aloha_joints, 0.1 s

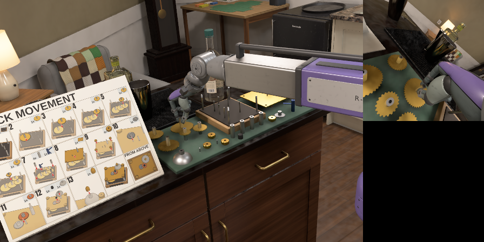R joints -35 89 193 2 -52 -2, 685 463 49, 0 0 -100, 80 59 0, 0, tips 16 41 122, 16 63 122, 6 35 83, -9 29 71, -17 31 62. Torso joints 710. Base. Camera -411 626 599, 88 -13 -45, -21 -97 -12
[-0.604, 1.557, 0.193, 0.029, -0.910, -0.041, 0.00, 0.016, 0.041, 0.122, 0.016, 0.063, 0.122, 0.006, 0.035, 0.083, -0.009, 0.029, 0.071, -0.017, 0.031, 0.062, 0.710, 0.000, 0.000, 0.000]

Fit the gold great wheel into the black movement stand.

[-0.604, 1.557, 0.193, 0.029, -0.910, -0.041, 0.00, 0.016, 0.050, 0.118, 0.017, 0.057, 0.121, 0.007, 0.033, 0.079, -0.009, 0.028, 0.067, -0.016, 0.031, 0.060, 0.710, 0.000, 0.000, 0.000]
